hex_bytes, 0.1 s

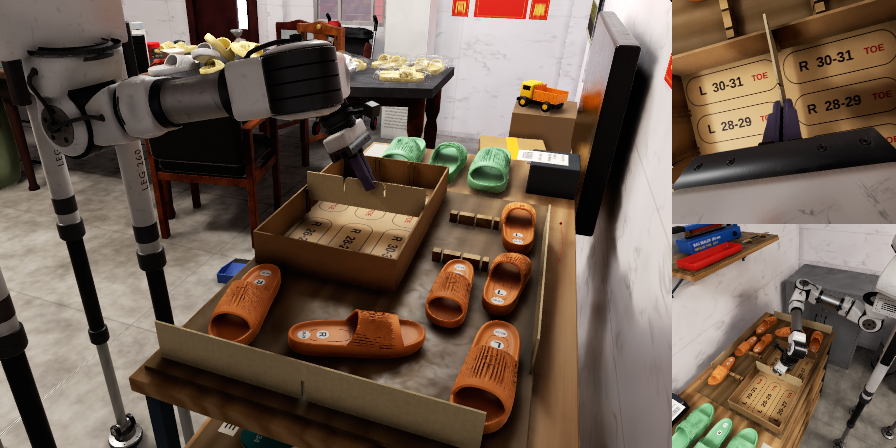R 68 412 973, 46 87 -19, -37 -1 -93, 2. Base. Camera 513, 0 46 89, 100 0 0

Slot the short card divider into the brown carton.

7EC80081F800800800FFF800800800
